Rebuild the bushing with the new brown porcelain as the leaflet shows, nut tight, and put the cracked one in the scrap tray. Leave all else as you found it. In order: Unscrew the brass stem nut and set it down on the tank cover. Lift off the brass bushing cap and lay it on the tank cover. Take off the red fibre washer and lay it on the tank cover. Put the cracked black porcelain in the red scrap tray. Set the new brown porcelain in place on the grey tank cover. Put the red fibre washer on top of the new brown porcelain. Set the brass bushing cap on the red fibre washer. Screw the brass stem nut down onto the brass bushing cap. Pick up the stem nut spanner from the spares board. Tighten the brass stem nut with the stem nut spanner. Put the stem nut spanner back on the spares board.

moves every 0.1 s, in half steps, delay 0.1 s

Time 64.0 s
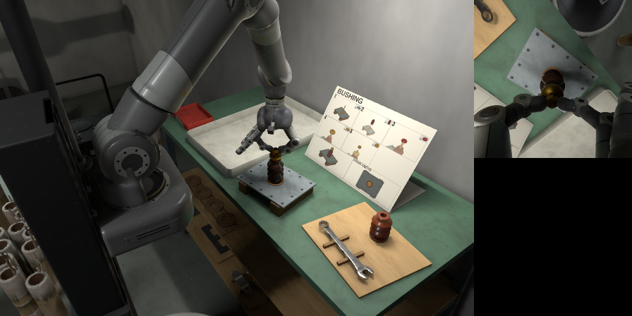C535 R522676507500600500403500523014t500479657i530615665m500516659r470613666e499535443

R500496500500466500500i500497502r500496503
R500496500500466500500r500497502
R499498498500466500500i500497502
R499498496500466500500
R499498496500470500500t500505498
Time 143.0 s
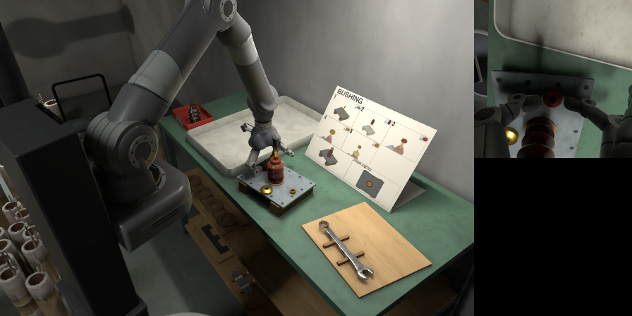C535 R513705524500600500571500570034t500470658i530624657m500528660r470622660e483553481

Rt500504500m500496500
Rt500505500m500490500
Rm500495500
Rt500503500m500495500
Rt500498500m500499500
Rt500500499i500499501m500496498r500502498
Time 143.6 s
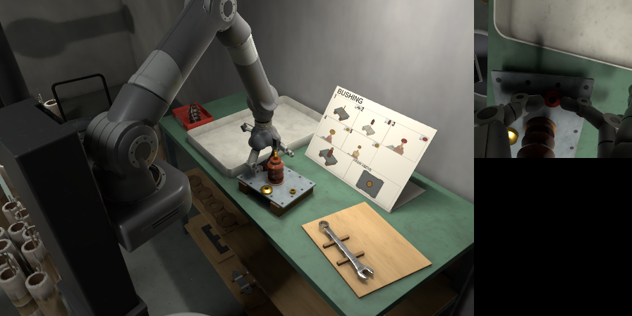C535 R513705524500600500571500570024t500474658i530624657m500521660r470621660e483553481

Rt500502498i500494505m500494497r500499501
Rt500505498i500493506m500491497r500495504
Ri500492506m500492497r500493506
Ri500492506r500492506
Ri500492506m500492496r500493505
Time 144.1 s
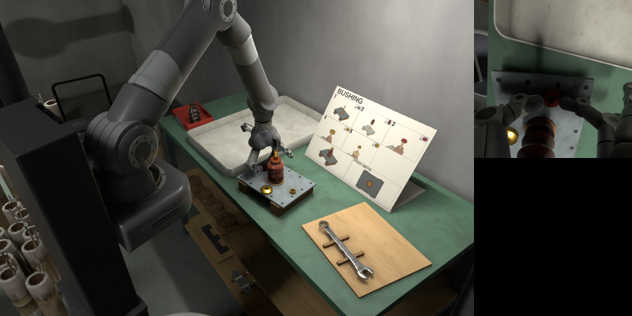C535 R513705524500600500571500570023t500473658i530618663m500520660r470616664e483553481

Ri500492505
Ri500492505r500499501
R500498500i500492505
R500488500i500492505
R500474500i500492504
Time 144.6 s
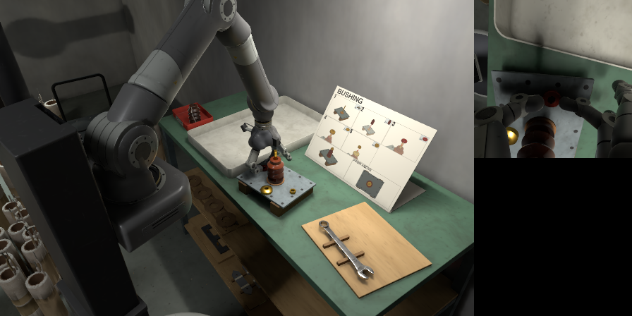C535 R513705524500600500571500570023t500473658i530605671m500520660r470607671e483552481

R500450500
R500426500i500495502
R499410498500492500500
R500406500498480501500
R500414500498470501500
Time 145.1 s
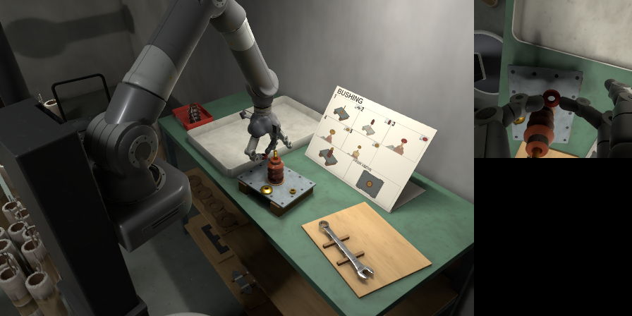C535 R513692524500600501571499571023t500473658i530597675m500520660r470608670e478541475

R500426500498462501500
R502440495498458501500
R506452489498458501500
R513468478500458500500
R518482465500458500500
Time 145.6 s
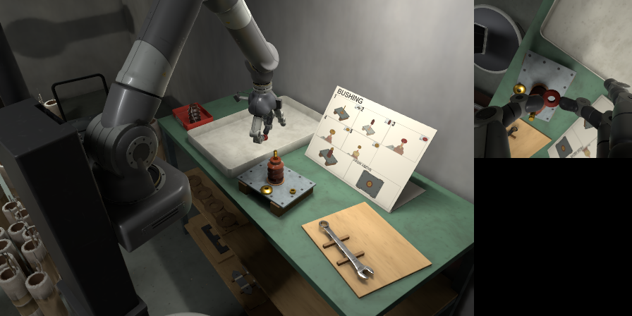C535 R514670522500600500540500592023t500474658i530596676m500520660r470608670e476531464

R523494459498458501500
R525500456498460501500
R525502454500460500500
R524502456500458500500
R516506470498460501500
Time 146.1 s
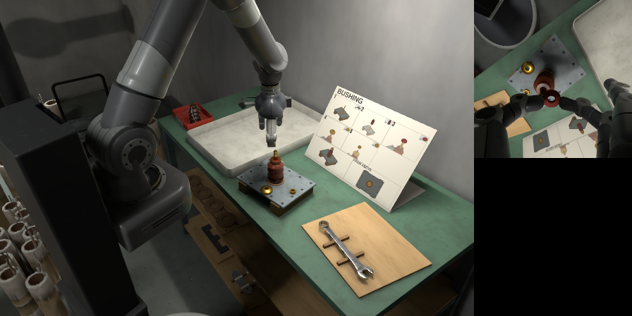C535 R520668511501600500500500600023t500474658i530596676m500520660r470608670e481528455

R508512486498460501500
R503516497500460500500
R501514497500464500500
R501510497500474500500
R500508500500482500500
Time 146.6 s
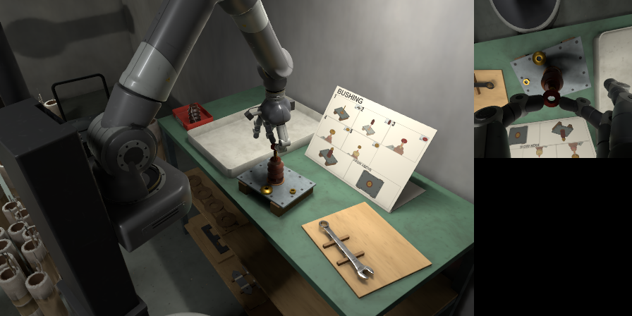C535 R522671507500600500462500593023t500474658i530596676m500520660r470608670e486529452

R500504500500490500500
R500500500
hold
R498500501
hold
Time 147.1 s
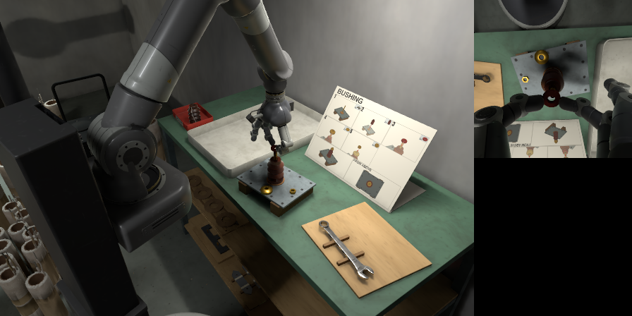C535 R523672507500600500454500589023t500474658i530596676m500520660r470608670e487530451

hold
R501498502
R499498503
hold
hold
hold
